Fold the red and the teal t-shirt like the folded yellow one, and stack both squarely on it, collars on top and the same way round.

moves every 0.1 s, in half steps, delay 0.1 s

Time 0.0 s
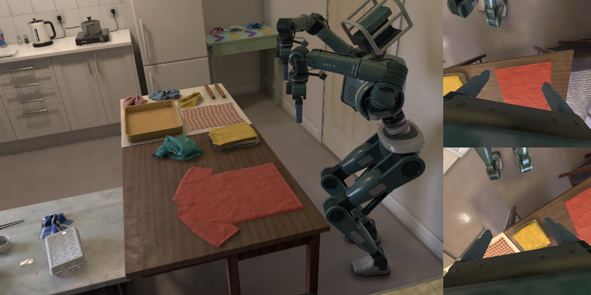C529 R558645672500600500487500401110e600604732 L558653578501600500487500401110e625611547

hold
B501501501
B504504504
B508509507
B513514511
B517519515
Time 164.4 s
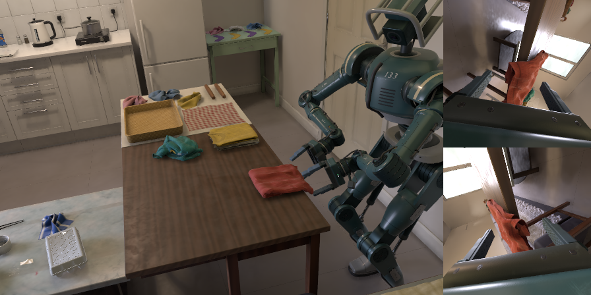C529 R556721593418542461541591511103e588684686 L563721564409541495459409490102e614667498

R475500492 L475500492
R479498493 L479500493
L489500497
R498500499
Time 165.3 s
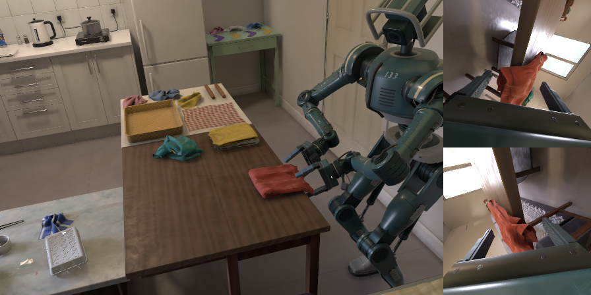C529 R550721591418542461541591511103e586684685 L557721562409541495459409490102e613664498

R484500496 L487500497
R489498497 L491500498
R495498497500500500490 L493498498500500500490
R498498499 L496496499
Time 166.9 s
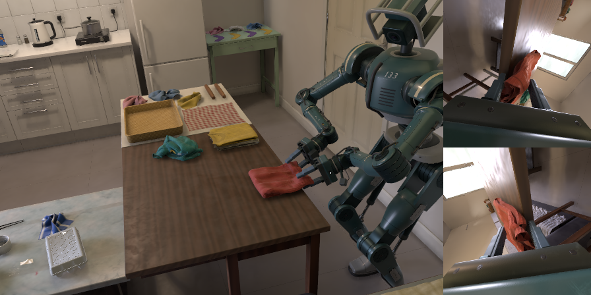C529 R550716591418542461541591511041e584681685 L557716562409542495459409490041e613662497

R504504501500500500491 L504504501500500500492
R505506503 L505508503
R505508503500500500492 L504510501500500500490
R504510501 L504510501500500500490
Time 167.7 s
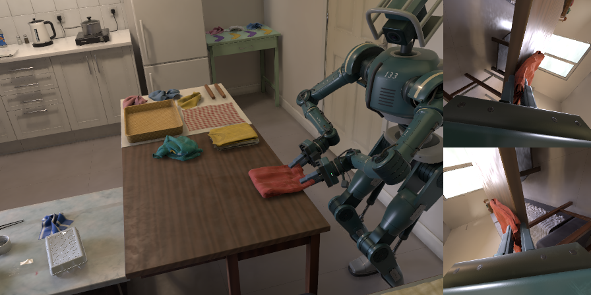C529 R552719591418542461541591510008e586683685 L559719563409541495459409490009e613664498

R502506499
L502504499
hold
hold
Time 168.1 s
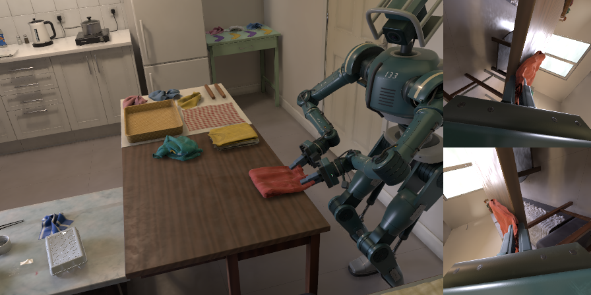C529 R552720591418541461540591510008e586683685 L559720563409541495460409490009e613665498

R500502500500500500497 L500502500499500498497
R500502500500500500504 Le494494502
hold
hold
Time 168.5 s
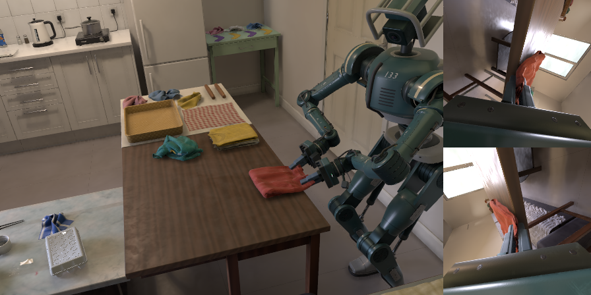C529 R552720591417540461540591510008e586684685 L559719563409541495460409490008e613664498

hold
R502504501501500498490 L502502499502500499500
hold
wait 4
R501498502501498496500 L500496500501500496500
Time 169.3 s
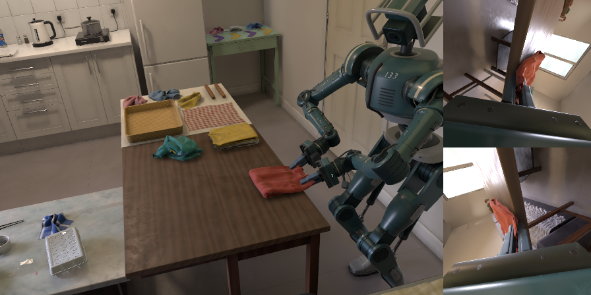C529 R552719591417541461540591510007e586684685 L559719563409541495460409490008e613664498

R501490502 L502488499
R501484502502500493500 L501482498501500496500
R500478500 L499478498501500496500
R498476501501500496500 L498476501501500496500
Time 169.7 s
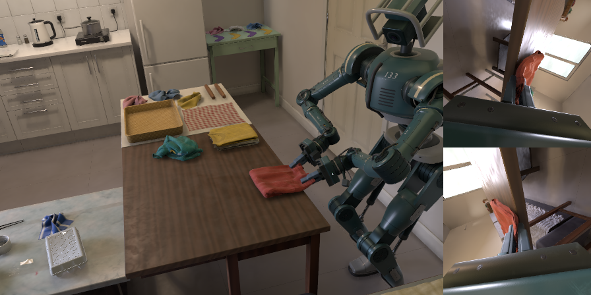C529 R552717591419544461543589511006e585682686 L559717562410544495457410489008e613662496

R501474502500500494500 L500474500500500494500
R500472500502500491500 L499472498502500491500
R500470500504500491500 L499470498504500491500
R498468501505500486500 L500470500505500486500e495466491
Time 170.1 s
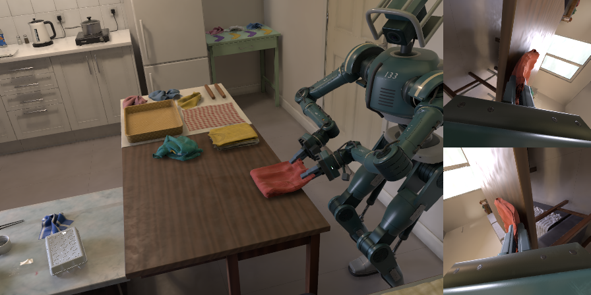C529 R552711591421548462548587512006e583679686 L559711562413548496452413488008e613657494

R498466501504500484500 L500466500504498484500
R500466500504500484500e478472496 L498464499504498484500
R502464499503500482500 L500464500503500482500
R500460500505500482500 L500462500505500480500
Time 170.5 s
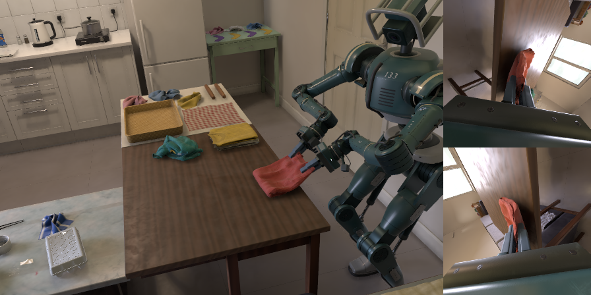C529 R552704591427558463557581514006e578674685 L559704562419558497443419486008e612649492

R500462500505500480500 L500460500505500480500
R502460499505500480500 L500460500505500480500
R502460499507500479500 L500460500505500480500
R502458499507500479500 L500458500505500480500
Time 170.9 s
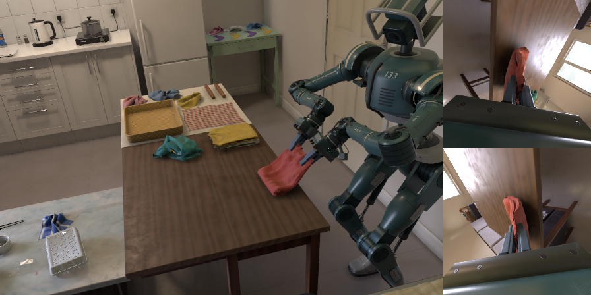C529 R552694592438571466569570518006e574668683 L559694562429571500430430483008e612641490

R502458501506500478500 L502458499507500479500
R504458501506500476500 L504456501506500478500
R507456502506500476500e487484491 L506456500506500476500e502456499
R509454502506500478500e481468482 L509456502506500476500e504458501
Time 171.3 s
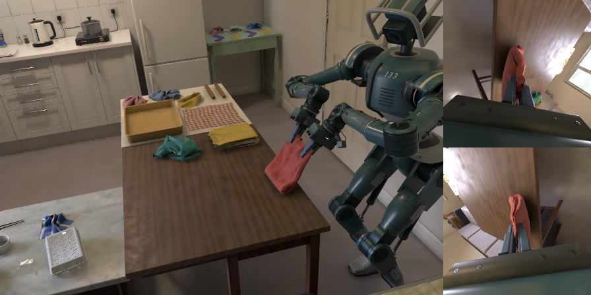C529 R553686592449580469579558520006e570663680 L560686562440580503421441481008e613632489

R511456503506500478500e479462485 L511456503506498478500e502464501
R513458503506500478500 L514456505506498478500
R516458504506500476500 L514458505506500478500
R516462504506500478500e486464487 L516462504506500476500
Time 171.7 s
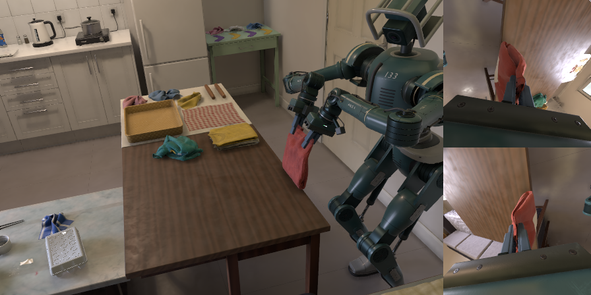C529 R555677592463589472587543522006e567656676 L562677563454589506413456478008e614626489

R516464504504500478500e487452497 L516466504506500478500
R518468503505500480500e488448501 L518468505505500480500
R518472505505500482500e491452498 L520472505505500482500
R521476507505500482500e494456502 L522476504503500482500
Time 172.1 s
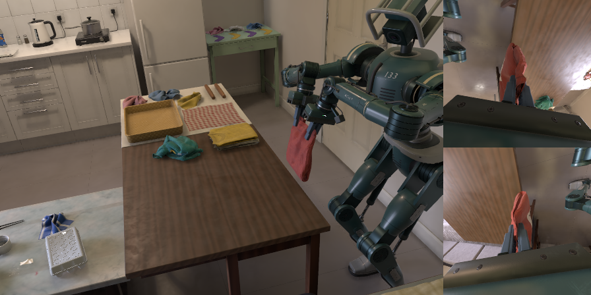C529 R559669593477594476593529523006e564645675 L566669564468594510407471476008e613622490

R522478506503500482500e497458503 L522478506503500482500
R525478508504500484500e498468499 L525478508504500484500
R527480507504500484500e498484499 L527480507505500486500
R527482507505500486500e498482501 L526482505505500486500
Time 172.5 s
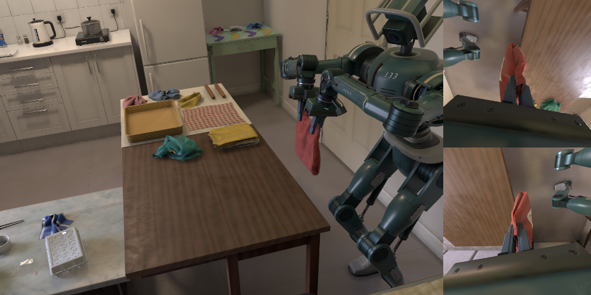C529 R564665595489597479596516524006e563639675 L571664565480597513404483476008e613620490

R527484507505500486500e499472504 L526484505503500487500
R527484507503500489500e499472504 L525484508503500487500
R525488508503500489500 L525488508503500489500
R524490506503500489500 L524492506503500489500
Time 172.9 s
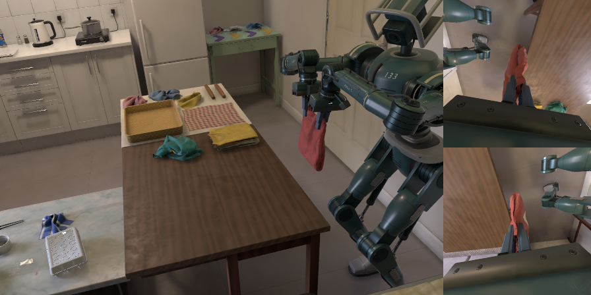C529 R570661596497598481597507524006e563634676 L577661567489598515403493476008e613619491

R522492504503500489500 L524492506501500489500
R520492505502500491500 L521492507502500491500
R518494505502500493500e501488504 L518494505502500493500
R511496503501498496500e502486506
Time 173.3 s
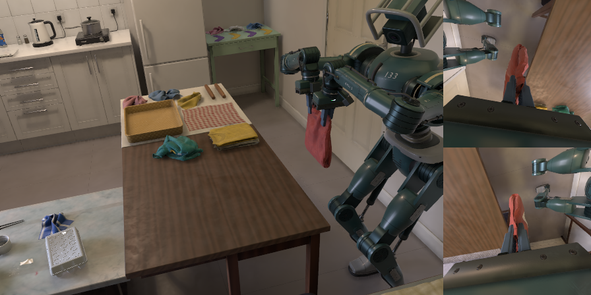C529 R575659597505598483597500524006e563633676 L582659568496599517403500476008e613619491

L504498499
L500500500
R500500500
hold
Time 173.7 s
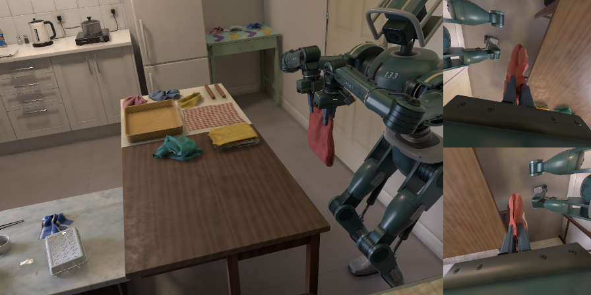C529 R575659597505598483597499525006e563632676 L582659568496598517403501475008e613619491

hold
hold
hold
hold
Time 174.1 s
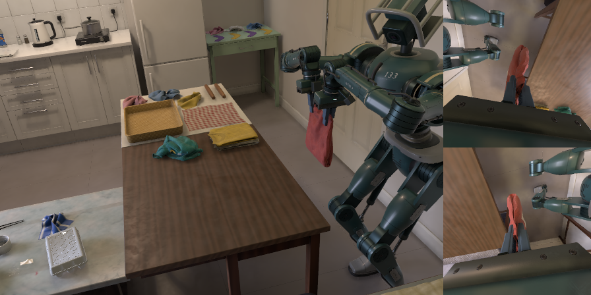C529 R575659597505598483597499525006e563632676 L582659568496598517403501475008e613619491

hold
hold
hold
hold
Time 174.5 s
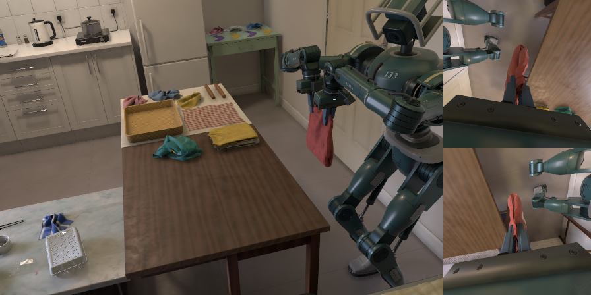C529 R575659597505598483597499525006e563632676 L582659568496598517403501475008e613619491

hold
B501499500
B504496499
B506492498
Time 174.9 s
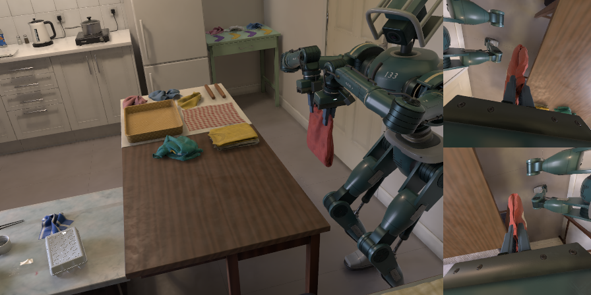C529 R575659598505598483597499525006e563632677 L582659568496598517403501475008e612619491

B509488498
B512484497
B515480496
B518477496
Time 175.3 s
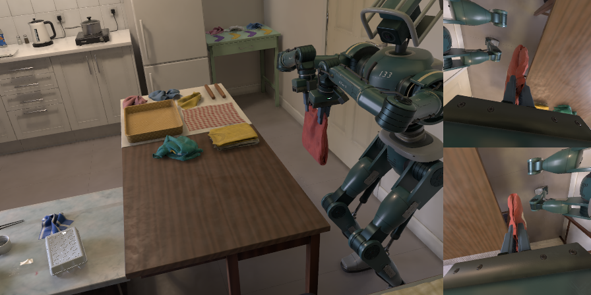C529 R569659603505598483597499524006e557632683 L576659573496598517403501476008e605619497

B520473495
B522471494
B523468494
B525466494
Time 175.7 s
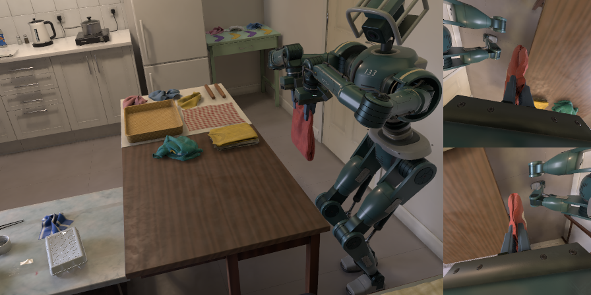C529 R558659613505598483597499523006e547632694 L564659584497598517403501478008e592619508

B527464493
B528462493
B529462493
B529461493
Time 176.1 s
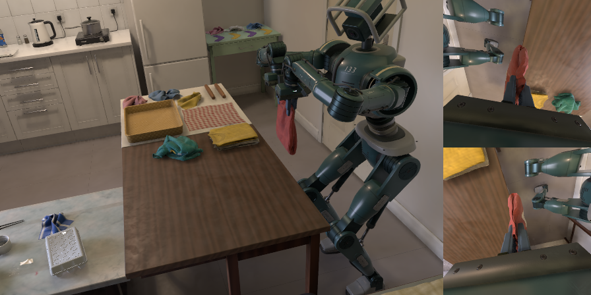C529 R543659628505598483598499521006e533632709 L549659598497598517402501480008e574619522

B529461492
B529461492
B529462493
B528463493
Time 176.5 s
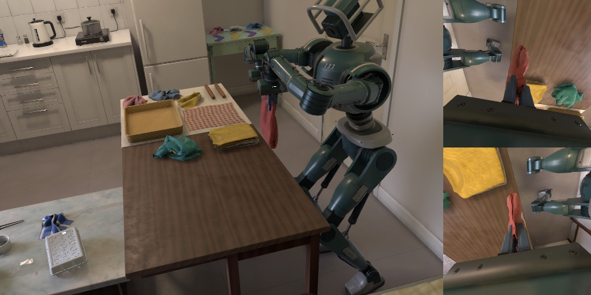C529 R527659644504598483598499519006e520632725 L533659614498599517402501482008e556619537

B526464493
B525466493
B523469494
B521472495
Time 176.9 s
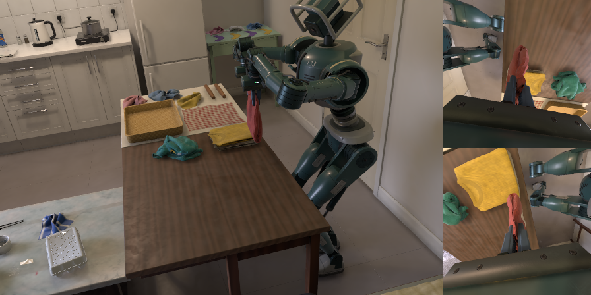C529 R514659659504598483599499517006e508632740 L519659629498599517401501484008e541619551

B519474495
B517477496
B515481496
B512485497
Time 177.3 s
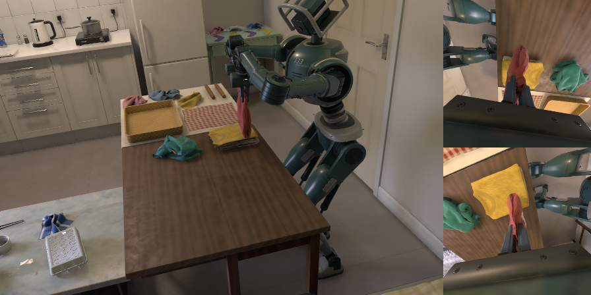C529 R504659669504598483599499515006e500632750 L509659640498599517401501485008e531619560

B509489498
B505493499
B502496499
hold
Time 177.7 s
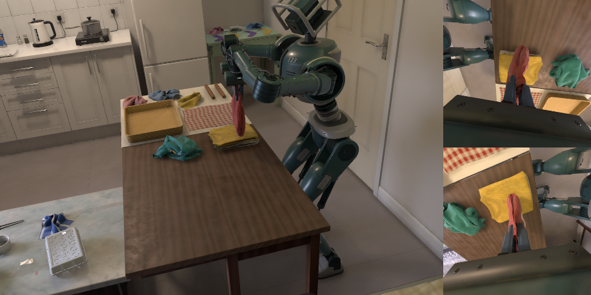C529 R500659674504598483599499515006e497632753 L505659644498599517401501486008e527619564

R500500500500502500500
R500500500
hold
hold
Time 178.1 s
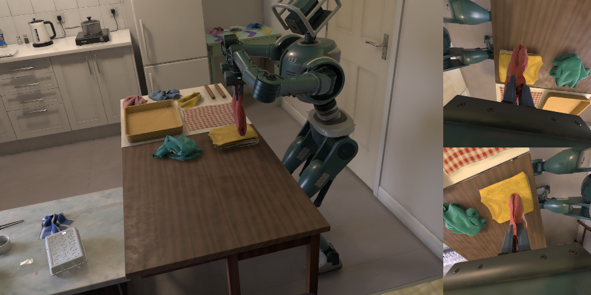C529 R500659674503598483599499514006e497632753 L505659644498598517401501486008e527619564

hold
hold
R501502504501498496500 L504502505501498496500
R505504509502498493500 L507504511502498493500
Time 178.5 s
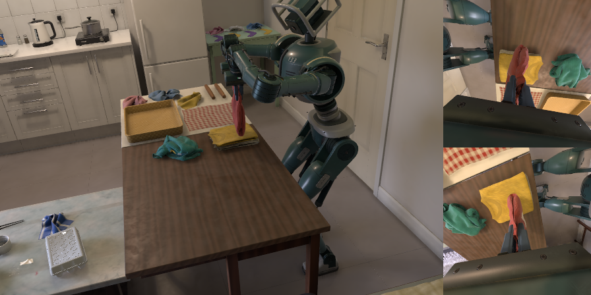C529 R500659674504598483599499514006e497632753 L505659644498598517401501486008e527619564

R506506515502496491500 L511506516502498491500
R509506516501496489500 L513506517501496489500
R509506518503496487500 L514508519503494487500
R510508520505494486500 L514508521504494484500
